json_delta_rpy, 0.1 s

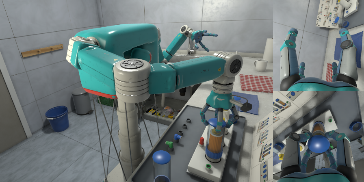R 519 -140 191, 0 0 -100, -97 -25 0, 51, tips 0 -31 123, 31 0 123, 0 34 123, -33 0 123. L 299 500 361, 82 -52 -23, -56 -72 -41, 126, tips 0 73 123, 73 0 123, 0 -73 123, -73 0 123. Base. Camera 603 -714 566, -54 74 -40, 82 56 -7

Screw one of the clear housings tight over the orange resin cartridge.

{"right": {"position": {"x": 0.0, "y": -0.4, "z": -2.6}, "grip": 0.29}}
